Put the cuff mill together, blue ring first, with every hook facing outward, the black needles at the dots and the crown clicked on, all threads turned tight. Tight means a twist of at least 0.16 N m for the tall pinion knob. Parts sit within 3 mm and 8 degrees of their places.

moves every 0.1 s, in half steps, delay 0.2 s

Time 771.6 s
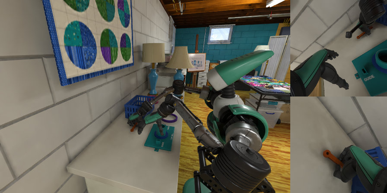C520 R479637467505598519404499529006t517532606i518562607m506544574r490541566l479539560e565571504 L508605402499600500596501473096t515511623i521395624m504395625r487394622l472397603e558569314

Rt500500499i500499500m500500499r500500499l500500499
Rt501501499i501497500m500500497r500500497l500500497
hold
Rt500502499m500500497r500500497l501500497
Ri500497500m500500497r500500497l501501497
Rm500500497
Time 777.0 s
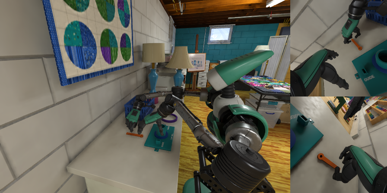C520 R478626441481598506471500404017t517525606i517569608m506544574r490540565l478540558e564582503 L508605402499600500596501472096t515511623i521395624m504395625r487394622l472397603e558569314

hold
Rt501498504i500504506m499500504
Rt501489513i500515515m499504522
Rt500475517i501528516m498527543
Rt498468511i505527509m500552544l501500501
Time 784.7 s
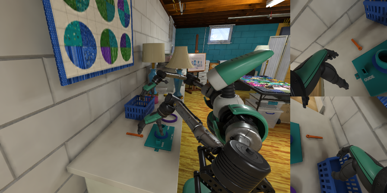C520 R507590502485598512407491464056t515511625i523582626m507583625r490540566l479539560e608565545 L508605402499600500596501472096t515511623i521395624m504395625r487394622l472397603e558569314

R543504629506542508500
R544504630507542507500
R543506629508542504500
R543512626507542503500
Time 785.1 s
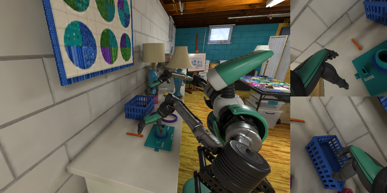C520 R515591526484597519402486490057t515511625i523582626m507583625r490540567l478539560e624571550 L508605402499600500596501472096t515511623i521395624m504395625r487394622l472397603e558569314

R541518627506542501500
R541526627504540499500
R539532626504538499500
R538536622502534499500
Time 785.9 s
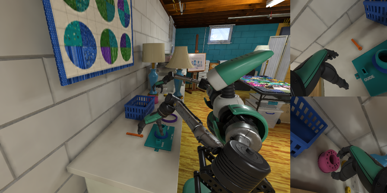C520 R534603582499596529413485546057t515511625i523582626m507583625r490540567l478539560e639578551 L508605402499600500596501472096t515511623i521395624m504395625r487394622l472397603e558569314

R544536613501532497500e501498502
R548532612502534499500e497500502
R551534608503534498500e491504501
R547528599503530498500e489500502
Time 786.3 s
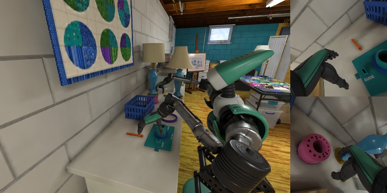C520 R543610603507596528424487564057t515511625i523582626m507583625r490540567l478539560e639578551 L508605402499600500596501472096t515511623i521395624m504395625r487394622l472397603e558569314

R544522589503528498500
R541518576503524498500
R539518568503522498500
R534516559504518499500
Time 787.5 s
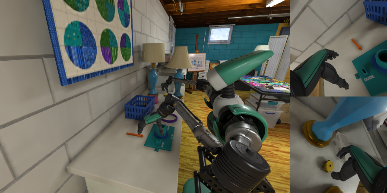C520 R561620636519595526451486586057t515511625i523582626m507583625r490540567l478539560e631579551 L508605402499600500596501472096t515511623i521395624m504395625r487394622l472397603e558569314

R501520497
R499540496
R501550497
R500546500
R500532500
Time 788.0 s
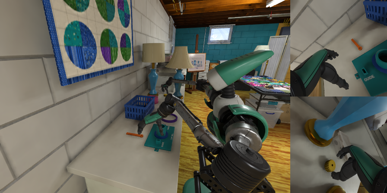C520 R561626636519594526451486586057t515511625i523582626m507583625r490540567l478539560e632580551 L508605402499600500596501472096t515511623i521395624m504395625r487394622l472397603e558569314

R499518498
R502508499
hold
hold
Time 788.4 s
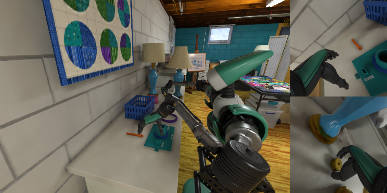C520 R561631636519594526451486586057t515511624i523582626m507583625r490540567l478539560e631581551 L508605402499600500596501472096t515511623i521395624m504395625r487394622l472397603e558569314

hold
R500500500t500505500i500495500m500495500 L500474500
L500446500
Ri500495500m500495500 L500432500
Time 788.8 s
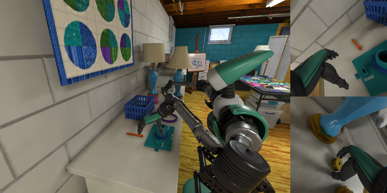C520 R561631636520594526451486586052t515513625i523580626m507580625r490540567l478539560e631581551 L508601402499600500596501472096t515511623i521395624m504395625r487394622l472397603e558569314

Rt500504500i500495500m500495500 L501436502
Rt500504500i501495500m500495500 L500452500
Rt500504500i501494500m500495500 L500472500
Rt500504500i500494500m500495500 L500488500
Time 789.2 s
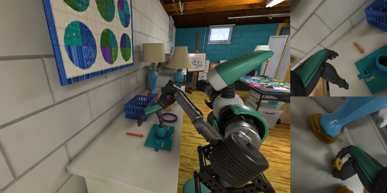C520 R561631636519594526451486586041t515518625i524573626m507574625r490540567l478539560e631581551 L508590402499600500596501473096t515511623i521395624m504395625r487394622l472397603e557565316

Rt500504500i500494500m500495500
Rt500505500i500494500m500495500
Rt500500499i500494500m499500500
Rt500507499i499497499m499497499r500500499
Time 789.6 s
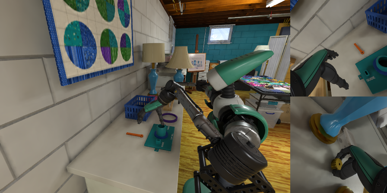C520 R561631636519594526451486586034t515520625i524567626m507570626r490540567l478539560e631581551 L508589402499600500596501472096t515511623i521395624m504395625r487394622l472397603e557565316

Rt501514497i499495498m500494498r500500497l501500497
Rt501515497i499496498
Rr500500497
Ri499494499m499493498r500500497l501500498
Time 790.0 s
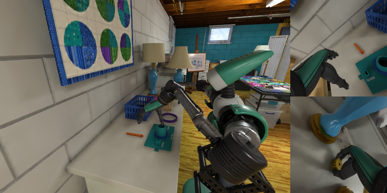C520 R561631636519594526451486586032t515521624i524567625m507570625r490540564l479539557e631581551 L508589402499600500596501472096t515511623i521395624m504395625r487394622l472397603e557565316

R500496500r500500497l501500498
R500480500t501513498i499493499r500500497l500500498
R498460497t501514498i499493498r500500497l500500498
R491444484498498501500l500500498
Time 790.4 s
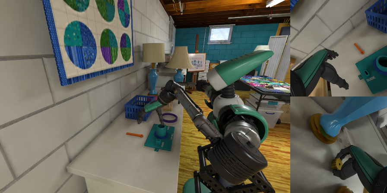C520 R561629636519594526451486586032t515521624i524566626m506570625r490540560l479540555e631581551 L508589402499600500596501472096t515511623i521395624m504395625r487394622l472397603e557565316

R483436468498496501500t501515497r500501497l500501498
R475444449500492500500l500501498
R466456436500490500500i499493498
R462462427498490501500t501516496m500492497r500501499l500501499
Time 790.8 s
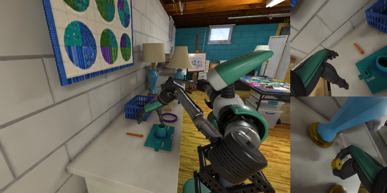C520 R557617628518595527447486584032t515521625i524566625m506569625r490541557l479541552e634579551 L508589402499600500596501473096t515511623i521395624m504395625r487394622l472397603e557565316

R458462422498490501500t502518496i499492498l500501499e506490501
R456458409498486501500i499491498m500491497r499501499e506488501
R456454394498484501500r499501499e500490500
R459456385498484501500t501518496r499502499e500494500 L502500499
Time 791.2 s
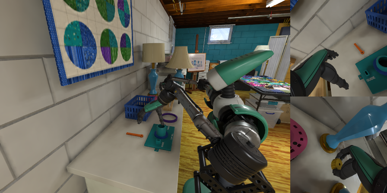C520 R547609610514595528440486579031t515521625i524566625m506569625r490542556l478542551e635577551 L508589402499600500596501472096t515511623i521395624m504395625r487394622l472397603e557564316

R464458381498484501500e500492500
R472460378498482501500e500492500
R477464375498482501500e499492498
R482468372498482501500e494492499
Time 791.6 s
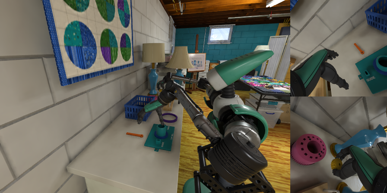C520 R540600585509595530431485571031t515521625i524566626m506569625r489543556l478542551e636576551 L508589402499600500596501472096t515511623i521395624m504395625r487394622l472397603e557564316

R482470369498482504500e489490498
R484476365498482501500e482486498
R487484361498482501500e474482498
R490494359498482501500
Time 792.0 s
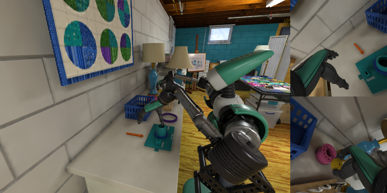C520 R536595558504595531423483562031t515521625i524566626m506569625r489543556l478542551e634574551 L508589402499600500596501472096t515511623i521395624m504395625r487394622l472397603e557565316

R494502358499482498500
R497512359498484497500
R495518360498484497500
R495522360501484497500e427470482
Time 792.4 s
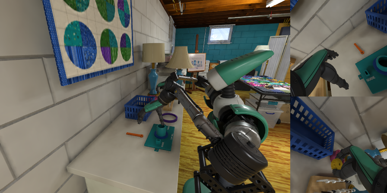C520 R535595532500595531417483553031t515521625i524566626m506569625r489543556l478542551e625570550 L508589402499600500596501473096t515511623i521395624m504395625r487394622l472397603e557564316

R497522359501484497500e419462474
R500520359501486497500
R499520362499486496500
R499522362498484497500
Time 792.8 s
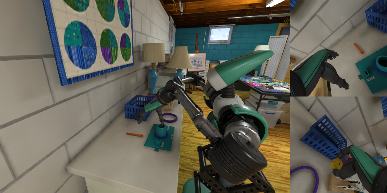C520 R534599503498595532411484543031t515521625i524566626m506569625r489543556l478542551e608563545 L508589402499600500596501473096t515511623i521395624m504395625r487394622l472397603e557565316

R499522362499484498500e401474430
R499520365501484497500e412452415
R498516375501486497500e429444411
R499514401499490498500e450454420
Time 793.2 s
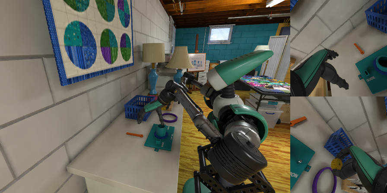C520 R533605470497595532406486531031t515521625i524566626m506569625r489543556l478542551e587557530 L508589402499600500596501472096t515511623i521395624m504395625r487394622l472397603e557565316

R501510431500492500500e467474445
R502506460e479490466
R500504478
hold
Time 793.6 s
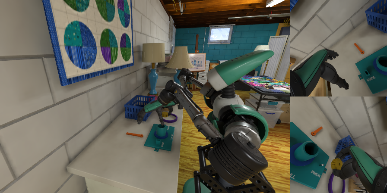C520 R533606457495594533405486527031t515521625i524566626m506569625r489543556l478542551e579550517 L508589402499600500596501472096t515511623i521395624m504395625r487394622l472397603e557565316

R499500498499498498500
hold
hold
hold
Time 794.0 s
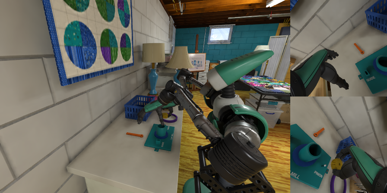C520 R533607456496595532404487526031t515521625i524566626m506569625r489543556l478542551e578550516 L508589402499600500596501472096t515511623i521395624m504395625r487394622l472397603e557564316

R498518501498500501500
R496540501
R493554500499500498500
R492552498499500498500
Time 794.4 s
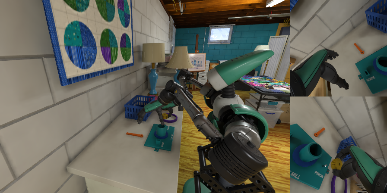C520 R532612456496595531404487526031t515521625i524566626m506569625r489543556l478542551e577552516 L508589402499600500596501472096t515511623i521395624m504395625r487394622l472397603e557564316

R494542499497500499500
R498530501
R501518502e499500498
R500512500e499498498
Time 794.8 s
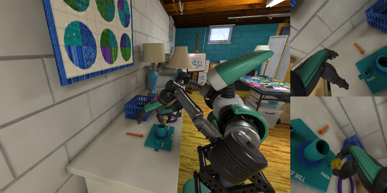C520 R531621456496595530404488527031t515521625i524566626m506569625r489543556l478542551e575557516 L508589402499600500596501472096t515511623i521395624m504395625r487394622l472397603e557564316

hold
hold
hold
hold
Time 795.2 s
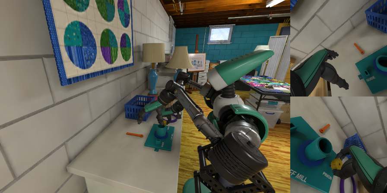C520 R531622456496595530404488527031t515521625i524566626m506569625r489543556l478542551e575557516 L508589402499600500596501472096t515511623i521395624m504395625r487394622l472397603e557564316

hold
R502500499
R502510499
R502526499
R502534499
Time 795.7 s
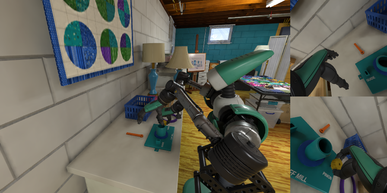C520 R531622456496595530404488527031t515522624i524566626m506569625r489543556l478542551e574557515 L508589402499600500596501472096t515511623i521395624m504395625r487394622l472397603e557564316

R502530499
R502518499
hold
hold
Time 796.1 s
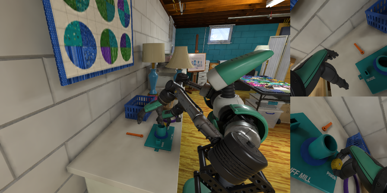C520 R531628456496595530404488527031t515522624i524566626m506569625r489543556l478542551e573560515 L508589402499600500596501472096t515511623i521395624m504395625r487394622l472397603e557564316

hold
Rt501514497i499493498m500494498
R502498499t500505499i500498499m500498499
Rt500499500i500501500m500501500
R500494500i500501500m500501500
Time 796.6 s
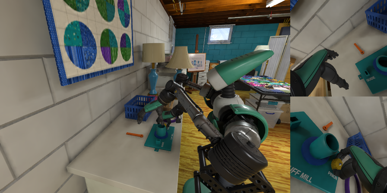C520 R531628456496595530404488527033t514521624i524567625m506571625r489543556l478542551e573560515 L508589402499600500596501472096t515511623i521395624m504395625r487394622l472397603e557564316

R500480500t500498500i500502500m500501500
R501464502t500497500i500502500m500502500
R501458502t500495500i500507500m500505500r500499501l500499501
R500462500t501492500i499512500m500508500r500499502e510478500
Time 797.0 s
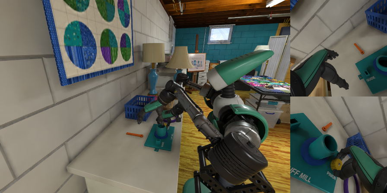C520 R531625456496595530404488527036t514519624i524569626m506572626r489543556l478542551e574559515 L508589402499600500596501472096t515511623i521395624m504395625r487394622l472397603e557564316

R499472498t501495500r500498506l501498505
R500484500r500499504l501499504
R500492500i500501500r500499507l501498504
Rl501500504
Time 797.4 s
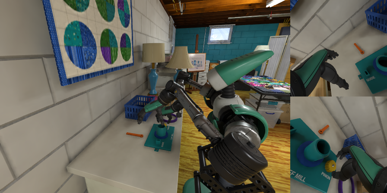C520 R531618456496595530404488527053t515513624i523581626m506580626r490541561l478540555e575555516 L508589402499600500596501473096t515511623i521395624m504395625r487394622l472397603e557565316

Rr500499503
Rr500500502l500500502
Rl500500501
Rt500495501i500508499m500503500r500500502
Rt499479499i500525495m500517498r500502515l500499505
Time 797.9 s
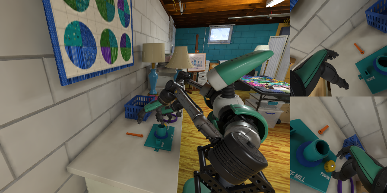C520 R531618456496595530404488527053t515512625i524580626m506580626r490540566l479539559e575555516 L508589402499600500596501472096t515511623i521395624m504395625r487394622l472397603e557565316

Rt498464492i498535490m499534492r497525542l499506529
Rt500460483i497538483m498541485r496566544l495539545
Rt501472483i498526486r498580522l490579522
Rt498486489m499517490r501563496l490575496
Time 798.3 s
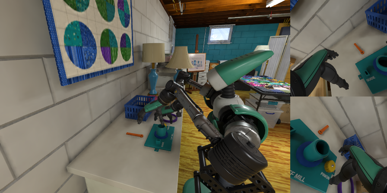C520 R531618456496595530404488527096t514478618i522616616m505613618r487565610l477546592e575555516 L508589402499600500596501472096t515511623i521395624m504395625r487394622l472397603e557565316

Rt500494494l495545479
Rt501498497r501512494l500515487
R501496502r500505497l502506494 L497498499
R499476503 L479500505
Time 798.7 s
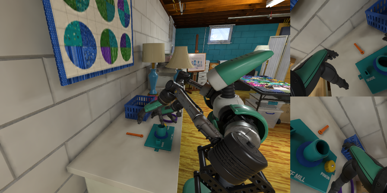C520 R531618456496595530404488527096t514464607i521630607m504630609r488629606l468623586e575555516 L508589402499600500596501472096t515511623i521395624m504395625r487394622l472397603e557565316

R498448508 L457500512e484486519
R495418525 L428500523
R494402548497500499500 L406498529
R491410582494500499500e572486569 L395500531
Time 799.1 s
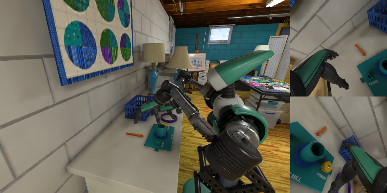C520 R531606460496595530404488527096t515463606i521630607m504630608r488631604l470624585e579552519 L497589405500600500596500472096t515511623i521395624m504395625r487394622l472397603e553562320

R488432610492500498500e587506583 L398500529500500500500
R488460630492500498500e595528588 L421500523
R488482637492500498500e597542581 L446500518
R487494640492502498500e594546566 L468498510
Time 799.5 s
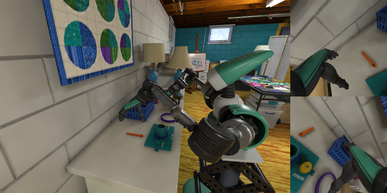C520 R529594479497597525404490527096t515463606i521630607m504630608r488631604l470624585e596553535 L480589410501600499596499472096t515511623i521395624m504395625r487394622l472397603e545560330

R487498640490502500500e594548554 L482498505
R486500641491500501500 L493500500
R486498641493500500500
R486498641492500498500
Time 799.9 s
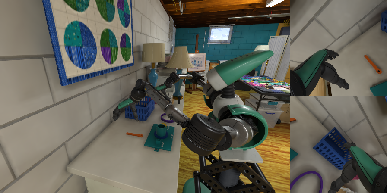C520 R526593509498598518404493528096t515463606i521630607m504630608r488631604l470624585e616563547 L475589411500600500596500472096t515511623i521395624m504395625r487394622l472397603e543559333

R486500638492500498500 L500500500
R485500640493500500500
R486498641493502500500e521508502
R486498641490502500500
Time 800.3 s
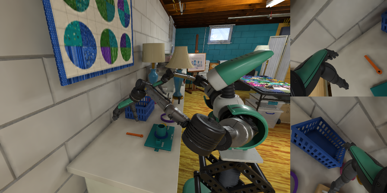C520 R523593538499599511404496528096t515463606i521630607m504630608r488631604l470624585e625570550 L475589411500600500596500472096t515511623i521395624m504395625r487394622l472397603e543560333

R487500640491500501500
R486512638493500500500
R486524634493500500500
R488550613494500499500
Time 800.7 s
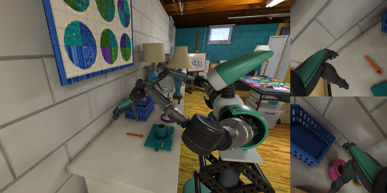C520 R521594568499600504404498529096t515463606i521630607m504630608r488631604l470624585e624571550 L475589411500600500596500472096t515511623i521395624m504395625r487394622l472397603e543560333

R490570587496500501500
R494574551497500499500e484512499
R496564522
R498542504
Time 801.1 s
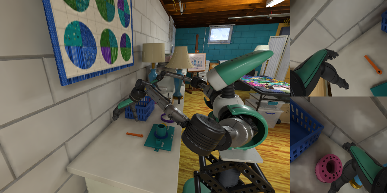C520 R519609588500600499404500528096t515463606i521630607m504630608r488631604l470624585e618573549 L475589412500600500596500472096t515511623i521395624m504395625r487394622l472397603e543559333

R500526500
hold
hold
R499500498
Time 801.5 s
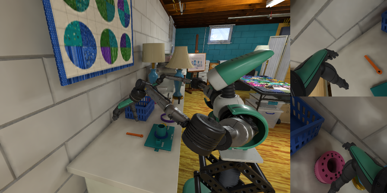C520 R519613588500600500404500528096t515463606i521630607m504630608r488631604l470624585e618575549 L475589411500600500596500472096t515511623i521395624m504395625r487394622l472397603e543559333

hold
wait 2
R500518500
R499538498
R499548498
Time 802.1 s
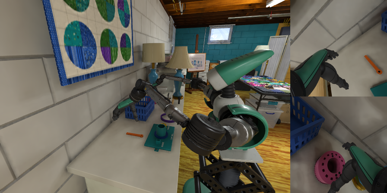C520 R518615588500600500404500528096t515463606i521630607m504630608r488631604l470624585e618575550 L475589411500600500596500472096t515511623i521395624m504395625r487394622l472397603e543559333

R499542498
R500530500
R500518500
hold
